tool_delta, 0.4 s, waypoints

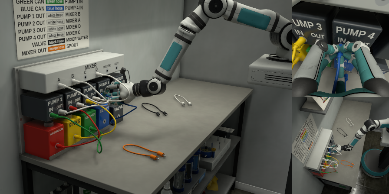R -168 450 1496, -90 28 33, 42 73 54, 10, tips 0 -12 143, 11 -3 142, 7 10 143, -8 12 144, -14 -5 145. Base. Camera 641, 1 29 96, 100 -3 0

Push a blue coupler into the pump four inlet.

R501499502500500500490t500510494i486504491m490487490r510485489l517506489 B500500500
